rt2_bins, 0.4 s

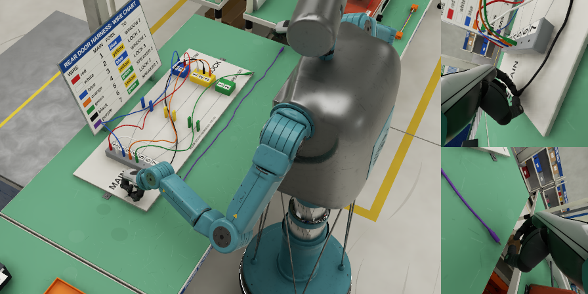R 381 -582 33, 4 -36 -93, 100 1 4, 6, tips 17 32 106, 18 62 108, 7 44 74. L 495 355 20, 18 32 -93, -93 36 -6, 0, tips 17 -36 106, 21 -55 108, 6 -43 67. Base. Camera -252 1070 1443, 32 -56 -77, -87 -49 -1

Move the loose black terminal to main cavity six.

0 128 128 128 128 128 128 240 128 128 128 128 128 128 128 128 128 132 116 141 110 116 174 255 128 133 130 127 124 130 128 127 126 128 128 128
